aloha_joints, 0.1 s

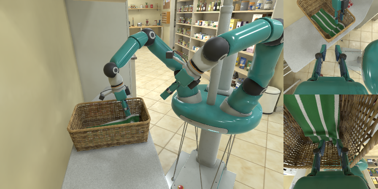R joints 14 31 86 -11 70 37, 484 -316 968, -16 20 -97, -71 -70 -3, 36. L joints -24 32 79 20 58 -70, 519 -75 1145, 6 -64 -77, -100 -9 0, 27. Torso joints 557. Camera 1051 191 1426, -73 -53 -43, -58 82 -3
[-0.424, 0.567, 1.382, 0.342, 1.017, -1.227, 0.28, 0.243, 0.549, 1.500, -0.192, 1.220, 0.648, 0.37, 0.557]

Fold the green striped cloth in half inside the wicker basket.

[-0.424, 0.567, 1.382, 0.342, 1.017, -1.226, 0.28, 0.204, 0.582, 1.402, -0.200, 1.298, 0.681, 0.62, 0.557]
